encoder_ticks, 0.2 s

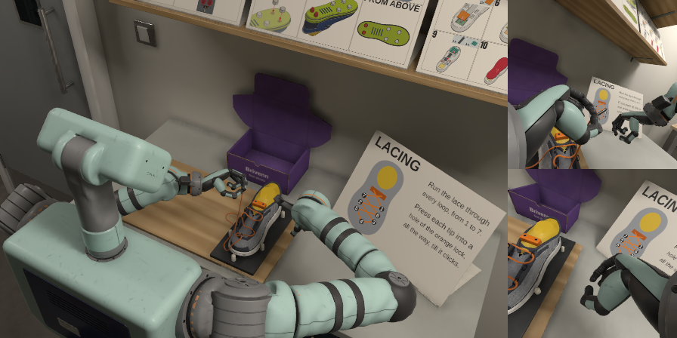R joints 56 55 -63 107 72 -74 108, 490 -142 136, -12 38 -92, 96 -20 -21, 3, tips 15 28 90, 16 51 92, 6 37 63. L joints 25 31 -31 109 67 -31 60, 465 5 232, -1 -95 -31, -98 7 -20, 0, tips 14 -33 90, 16 -45 91, 5 -38 53. Torso joints 359. Base. Camera -366 -491 1150, 66 37 -65, 49 -87 0
2690,2677,1327,3267,2863,1207,3281,3,15,28,90,16,51,92,6,37,63,2327,2399,1696,3292,2807,1692,2729,0,14,-33,90,16,-45,91,5,-38,53,359,0,0,2048

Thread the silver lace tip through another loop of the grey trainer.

2686,2685,1329,3263,2867,1215,3272,3,15,29,90,15,51,92,6,37,63,2349,2346,1684,3274,2802,1712,2731,0,15,-37,88,17,-41,89,5,-38,53,359,0,0,2048
